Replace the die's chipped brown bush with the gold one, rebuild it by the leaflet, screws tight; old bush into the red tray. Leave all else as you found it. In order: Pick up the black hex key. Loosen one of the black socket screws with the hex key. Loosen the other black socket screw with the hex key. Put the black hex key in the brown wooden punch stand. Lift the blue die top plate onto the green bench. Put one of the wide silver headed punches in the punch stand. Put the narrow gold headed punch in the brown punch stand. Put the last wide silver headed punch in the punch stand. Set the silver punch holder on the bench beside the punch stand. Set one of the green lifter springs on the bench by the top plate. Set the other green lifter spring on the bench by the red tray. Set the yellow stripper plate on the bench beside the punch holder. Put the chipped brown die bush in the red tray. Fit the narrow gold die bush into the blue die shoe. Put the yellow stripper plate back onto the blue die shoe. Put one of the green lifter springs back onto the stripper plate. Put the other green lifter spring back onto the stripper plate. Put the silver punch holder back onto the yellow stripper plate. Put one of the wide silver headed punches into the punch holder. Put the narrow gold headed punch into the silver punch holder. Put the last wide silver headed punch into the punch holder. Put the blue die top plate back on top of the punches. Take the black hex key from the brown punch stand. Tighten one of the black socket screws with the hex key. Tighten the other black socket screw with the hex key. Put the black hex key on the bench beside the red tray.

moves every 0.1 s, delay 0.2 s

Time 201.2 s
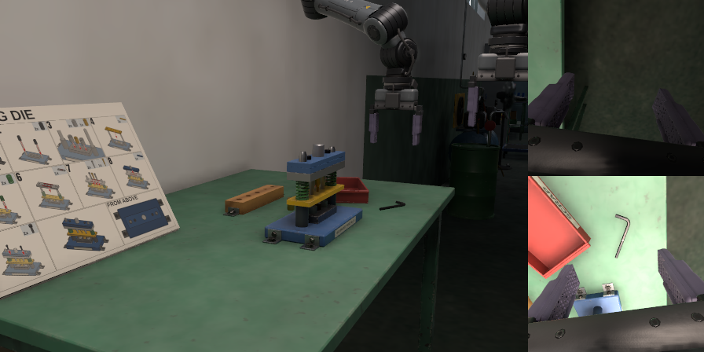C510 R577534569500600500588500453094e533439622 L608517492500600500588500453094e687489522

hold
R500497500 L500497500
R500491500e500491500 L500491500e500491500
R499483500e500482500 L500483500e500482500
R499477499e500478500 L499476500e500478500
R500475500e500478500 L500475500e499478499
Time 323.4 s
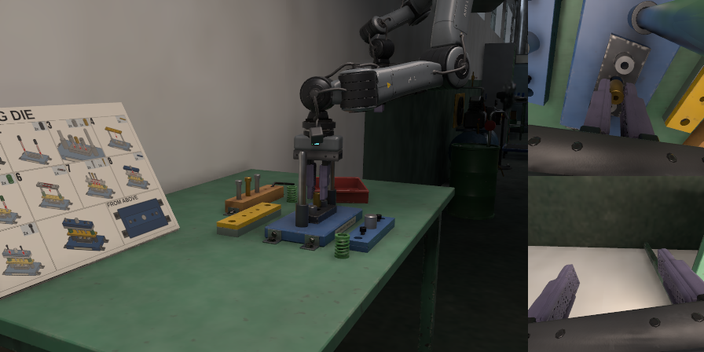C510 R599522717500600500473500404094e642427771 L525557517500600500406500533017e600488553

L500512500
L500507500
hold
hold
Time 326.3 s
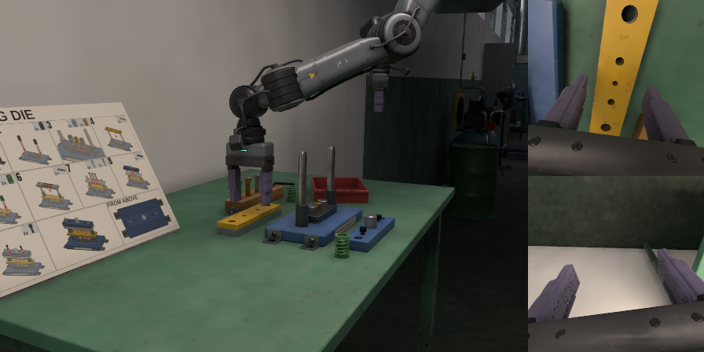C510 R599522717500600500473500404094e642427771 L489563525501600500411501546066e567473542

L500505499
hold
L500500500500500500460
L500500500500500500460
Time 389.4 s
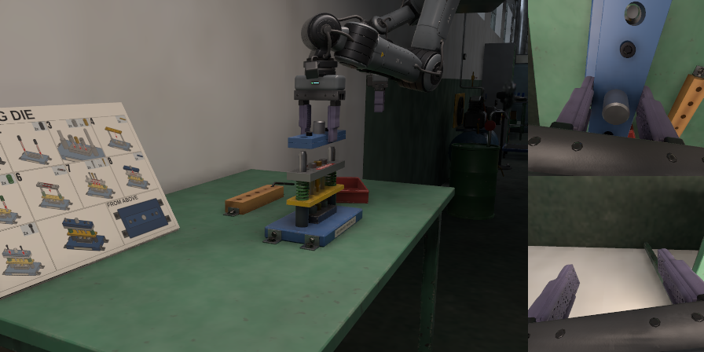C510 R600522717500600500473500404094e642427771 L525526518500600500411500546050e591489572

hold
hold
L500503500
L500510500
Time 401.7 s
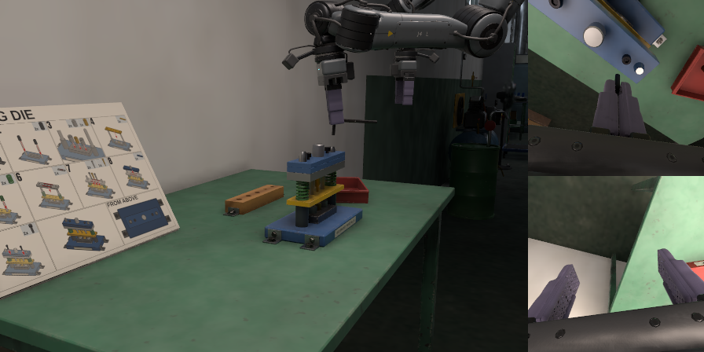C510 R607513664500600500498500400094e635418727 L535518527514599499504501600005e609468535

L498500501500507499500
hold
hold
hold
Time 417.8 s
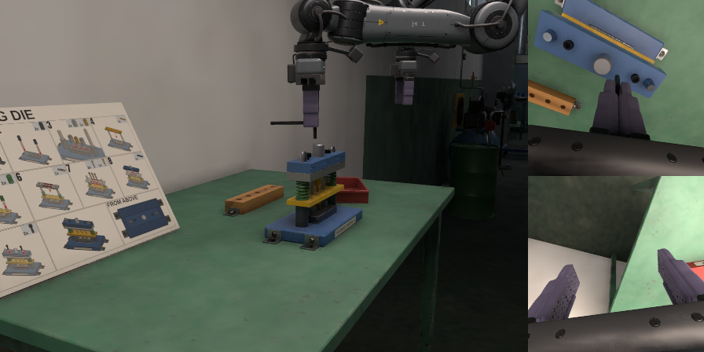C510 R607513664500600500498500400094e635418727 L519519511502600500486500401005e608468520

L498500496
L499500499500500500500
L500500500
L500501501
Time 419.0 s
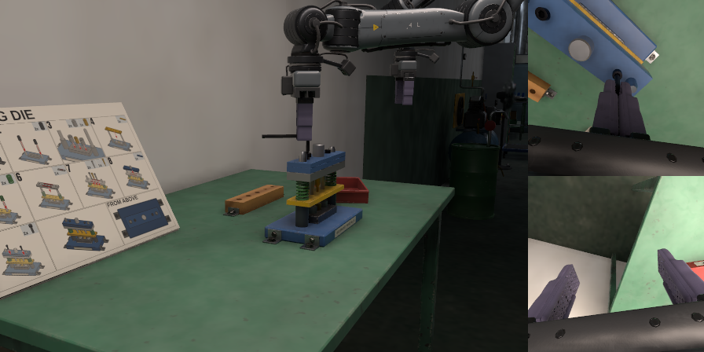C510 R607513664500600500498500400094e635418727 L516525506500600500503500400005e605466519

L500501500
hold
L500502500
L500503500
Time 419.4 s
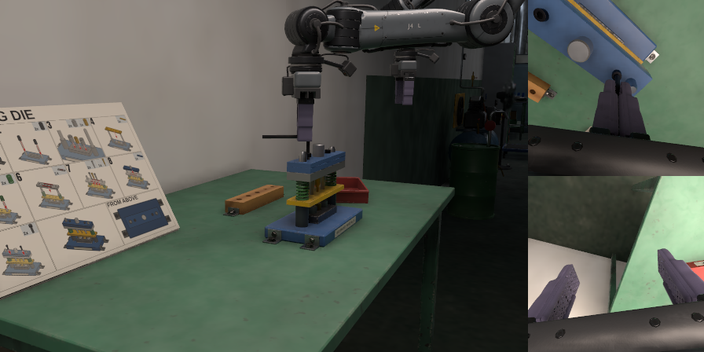C510 R607513664500600500498500400094e635418727 L516525506500600500502500400005e605466519

L500504500
L500504500
hold
hold
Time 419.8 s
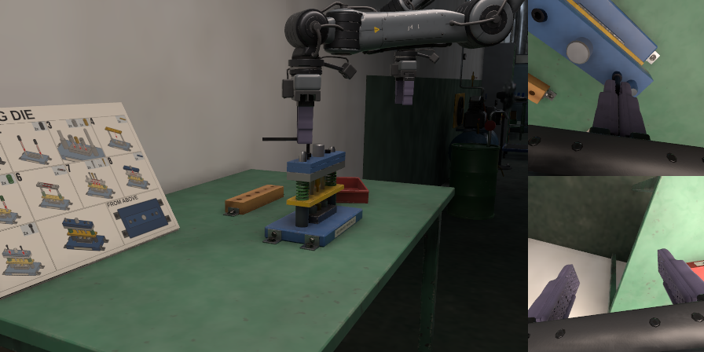C510 R607513664500600500498500400094e635418727 L516526506500600500502500400005e605466519

L500502500500500500510
hold
hold
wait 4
L500501500
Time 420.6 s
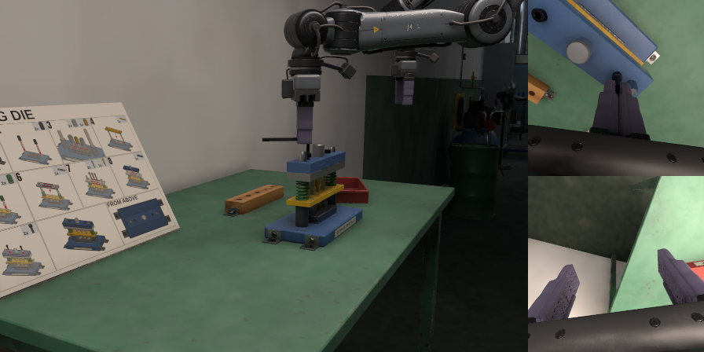C510 R607513664500600500498500400094e635418727 L516526506500600500502500400006e605466519

hold
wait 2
L510500500
L520501500500500500485
L525502498
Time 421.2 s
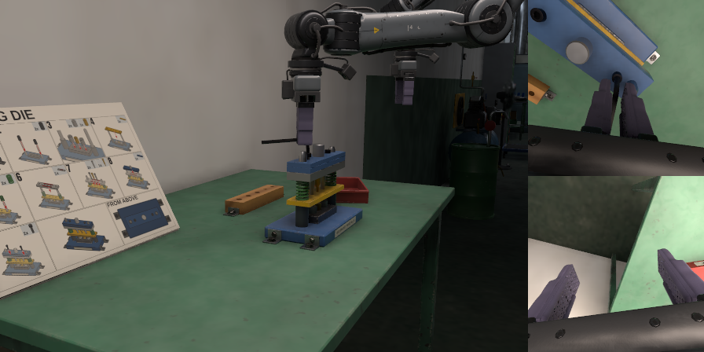C510 R607513664500600500498500400094e635418727 L516527506500600500502500400015e605466519

L522501495
L510501488500497500500
L497501482500494499500
L481499482500492500500
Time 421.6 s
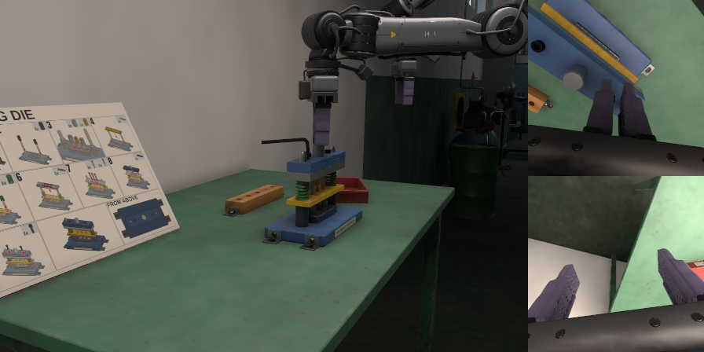C510 R607513664500600500498500400094e635418727 L526527505500600500502500400006e615472519

L472499487500491500500
L470499499500491500500
L471499511500491500500
L480500523500491500500
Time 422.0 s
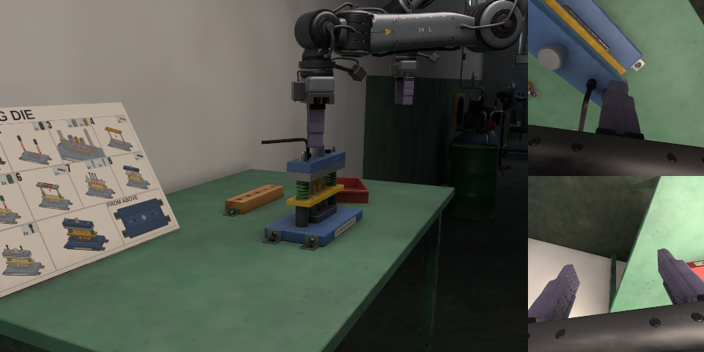C510 R607513664500600500498500400094e635418727 L519527498500600500514500401000e607467517

L491500530499491500500
L505501531499491501500
L516500527500490501500
L527501516500490500500
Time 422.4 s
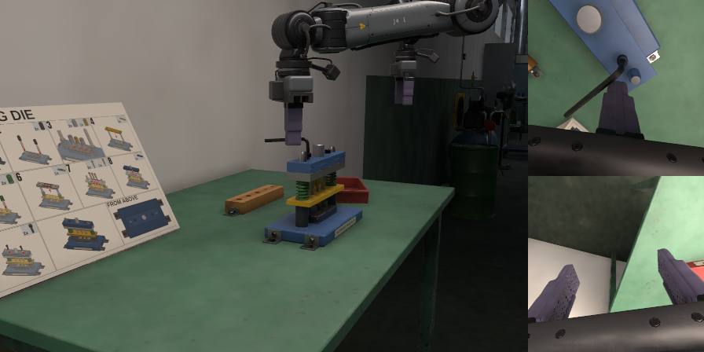C510 R607513664500600500498500400094e635418727 L511527506501600500527500404000e598461520

L531501504501491499500
L529501490501491500500
L523500478500491500500
L511500471500491499500
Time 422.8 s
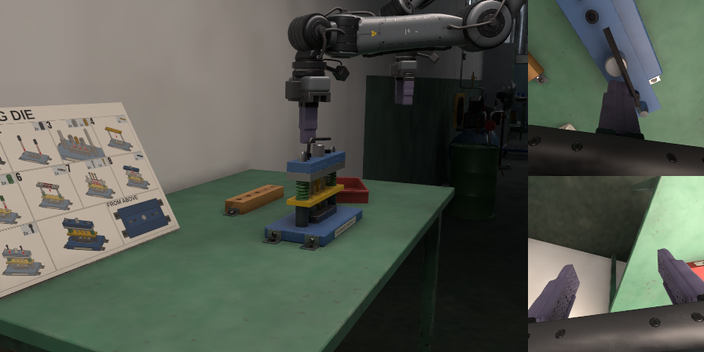C510 R607513664500600500498500400094e635418727 L520527514500600500541500409000e609469523

L498500468500490499500
L484499474500490500500
L475500482500491500500
L469499494499491500500
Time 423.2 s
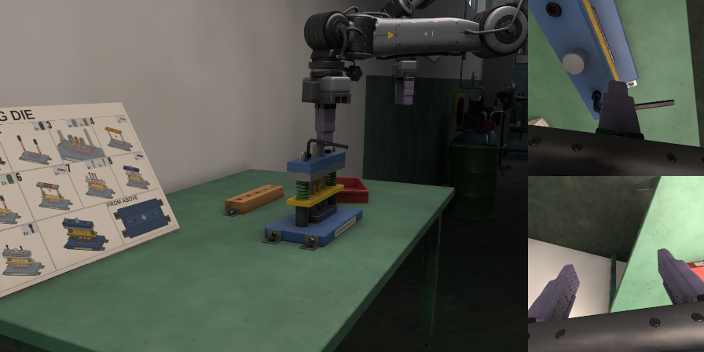C510 R607513664500600500498500400094e635418727 L526527502500600500554500416000e612471519

L469499507499491500500
L477500521500491501500
L487500529500491501500
L501500531500491500500
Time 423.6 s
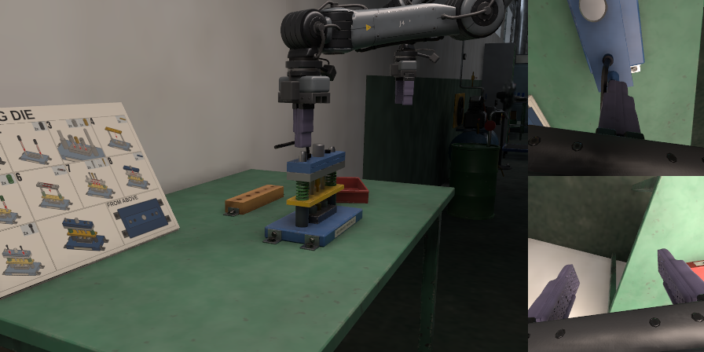C510 R607513664500600500498500400094e635418727 L514527499501600500565499424000e599461519

L513500528500490500500
L525501519500490500500
L531501508500491500500
L530501493500491500500
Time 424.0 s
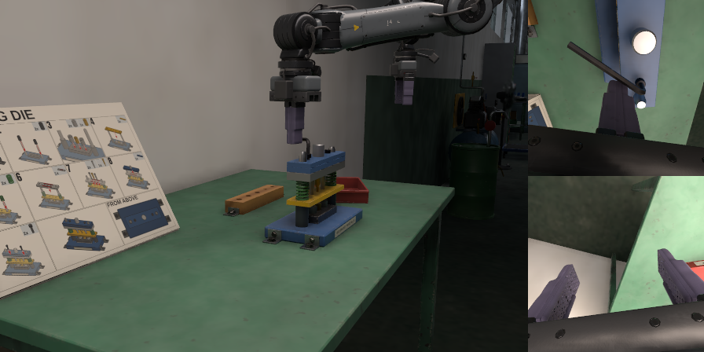C510 R607513664500600500498500400094e635418727 L513527511500600500576500434000e599461525

L525500482500491500500
L515500473500491499500
L502500468500491499500e493495491
L487500470500490500500
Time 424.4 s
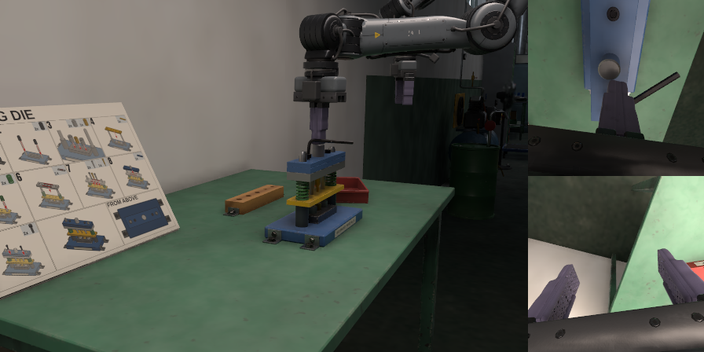C510 R607513664500600500498500400094e635418727 L525527510499600500584500446000e610470522

L476499479500490500500
L471500492500491500500
L469499504500491500500
L475499518500491500500
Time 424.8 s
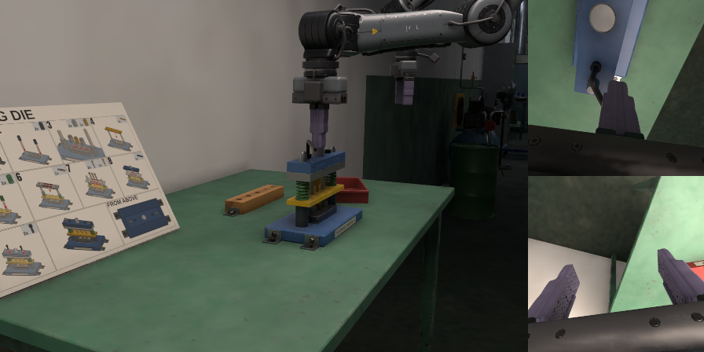C510 R607513664500600500498500400094e635418727 L521527498500600500591500459000e603465520

L483499527499491500500
L497501531499491500500
L510500529500490501500
L522500521500490501500
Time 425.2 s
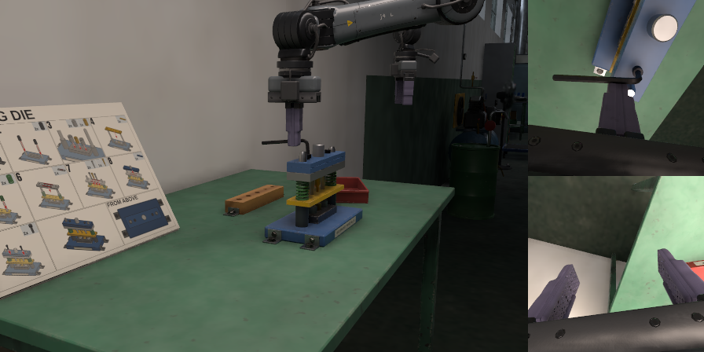C510 R607513664500600500498500400094e635418727 L511527504501600500596499472000e592454525

L530501511500491500500
L531501498500491499500
L528501486500491499500
L517500474500491500500
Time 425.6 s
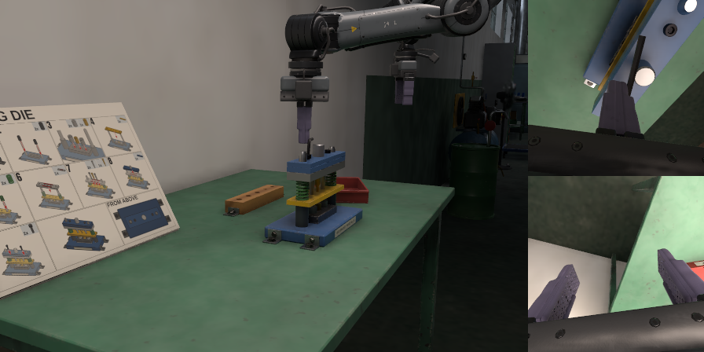C510 R607513664500600500498500400094e635418727 L518527514499600499599500486000e599461529

L508500470501491500500
L502500480
L500500493
hold
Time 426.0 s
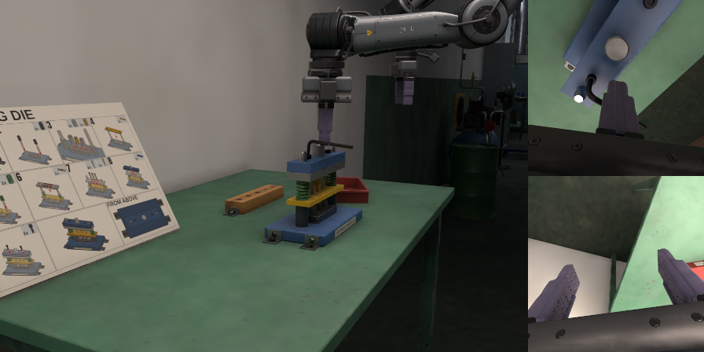C510 R607513664500600500498500400094e635418727 L527527504500600500600500500000e605466523

hold
hold
L490500490499495500500
L479500481499491500500
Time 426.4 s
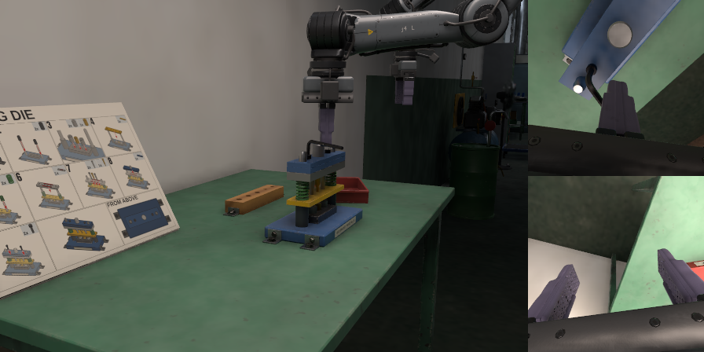C510 R607513664500600500498500400094e635418727 L527527503500600500600500501000e605466522

L470499487500491500500
L469500501500491500500
L473499515500491500500
L480499525500491501500
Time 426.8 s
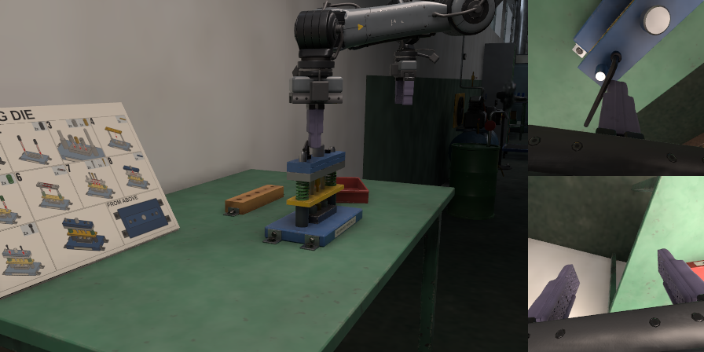C510 R607513664500600500498500400094e635418727 L519527497500600500599500511000e596458523

L493500531500490501500
L506500531500490500500
L519501524500491500500
L527500514500491500500
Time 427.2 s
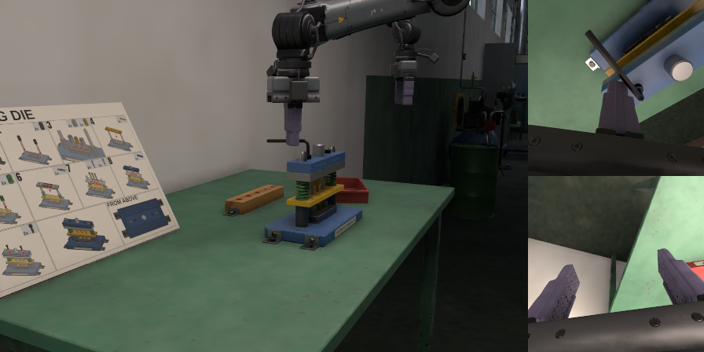C510 R607513664500600500498500400094e635418727 L511527507500600500597500526000e588450528

L532501501500490500500e525527497
L529501489500491500500e527527483
L521501477500491499500e520519476
L510500469500491499500e511510477
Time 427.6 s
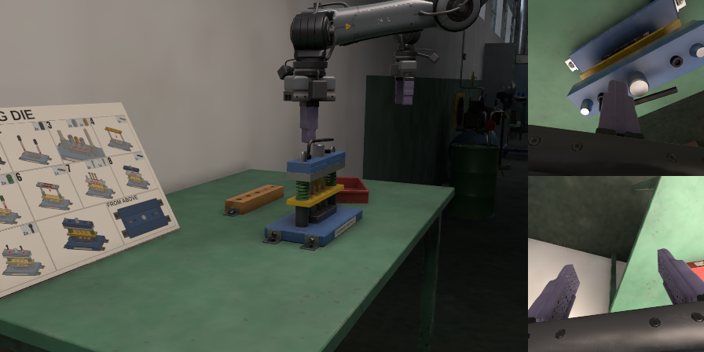C510 R607513664500600500498500400094e635418727 L521527513500600500592501539000e596459532

L496500468500491500500e500500484
L484500473500491500500e486489493
L473500484500490500500e475478500
L468499496500490500500e470471504
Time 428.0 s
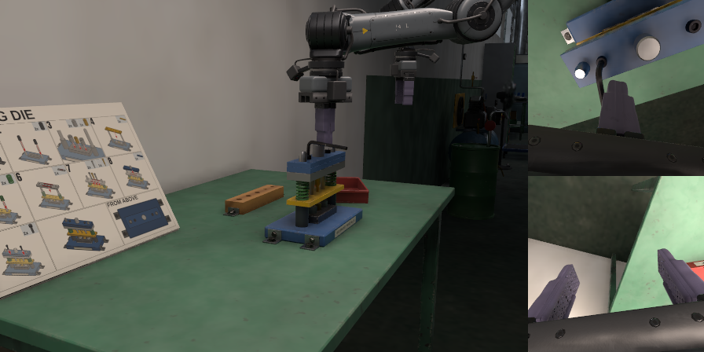C510 R607513664500600500498500400094e635418727 L525527502500600499586500552000e601464523

L471499511500491501500e473471508
L478499523500491501500e481477511
L490500530500491501500e492490515
L502500531500491500500e502502518
